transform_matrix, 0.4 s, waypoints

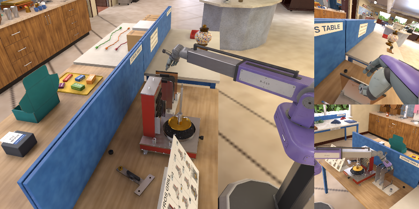R 795 -536 300, 38 0 -92, -1 -100 0, 31, tips 15 25 122, 24 70 123, 6 71 123, -9 31 78, -19 33 70. Base. Camera 549 905 1021, 18 -79 -59, -98 -22 -1
matrix: 0.925 -0.006 0.380 0.795 -0.005 -1.000 -0.001 -0.536 0.380 -0.001 -0.925 0.300; gripper: 0.031; thumb: 0.015 0.025 0.122; index: 0.024 0.070 0.123; middle: 0.006 0.071 0.123; ring: -0.009 0.031 0.078; little: -0.019 0.033 0.070
base: 0.000 0.000 0.000

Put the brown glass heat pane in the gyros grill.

matrix: 0.926 0.020 0.378 0.795 0.018 -1.000 0.008 -0.534 0.378 -0.001 -0.926 0.283; gripper: 0.029; thumb: 0.015 0.027 0.122; index: 0.023 0.071 0.123; middle: 0.006 0.069 0.123; ring: -0.009 0.032 0.078; little: -0.018 0.033 0.071
base: 0.000 0.001 0.000
